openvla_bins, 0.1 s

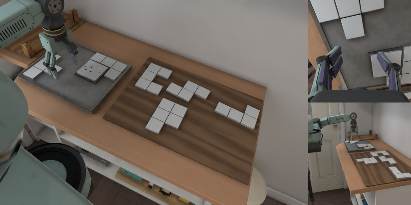R -324 -129 810, -11 62 78, 61 -58 54, 83. Base. Camera 644, 11 -63 -77

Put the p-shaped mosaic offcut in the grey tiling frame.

148 136 124 126 139 141 241 128 128 128
